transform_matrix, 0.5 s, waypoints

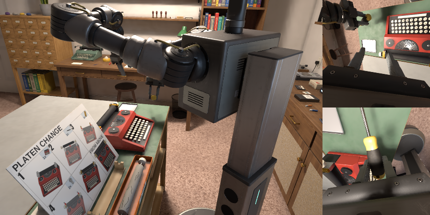R 566 -48 940, -14 27 -95, -54 -83 -15, 33. L 543 146 1153, 18 -39 -90, -38 82 -43, 56. Base. Camera -406 722 1472, 68 -59 -44, -65 -76 2
right matrix: 0.829 -0.540 -0.142 0.566 -0.493 -0.827 0.269 -0.048 -0.263 -0.154 -0.953 0.940; gripper: 0.033
left matrix: -0.910 -0.377 0.176 0.543 -0.416 0.821 -0.390 0.146 0.002 -0.428 -0.904 1.153; gripper: 0.056
base: 0.000 0.000 0.000

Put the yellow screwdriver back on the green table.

right matrix: 0.943 -0.331 -0.016 0.569 -0.331 -0.944 0.007 -0.050 -0.018 -0.001 -1.000 0.846; gripper: 0.000
left matrix: -0.909 -0.378 0.178 0.543 -0.417 0.821 -0.390 0.146 0.001 -0.429 -0.903 1.153
